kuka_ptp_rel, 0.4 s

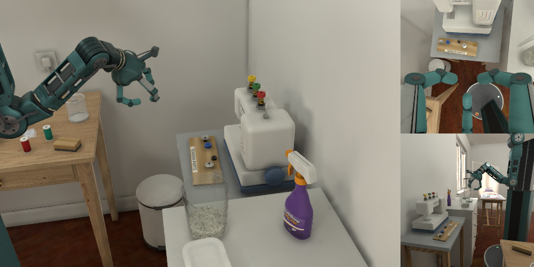R joints 39 -5 132 37 -79 125, 411 -171 336, 38 -20 -90, -89 -34 -30, 41, tips 0 -29 136, 25 15 136, -25 15 136. Torso joints 841. Base. Camera -395 -950 909, 68 50 -53, 57 -82 -5

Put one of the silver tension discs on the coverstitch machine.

PTP_REL {A1 0.35, A2 -0.27, A3 0.42, A4 0.29, A5 -0.18, A6 -0.16}
GRIP(41.7)
SET_base({forward 101.4, left -2.3, turn_left -2.74})
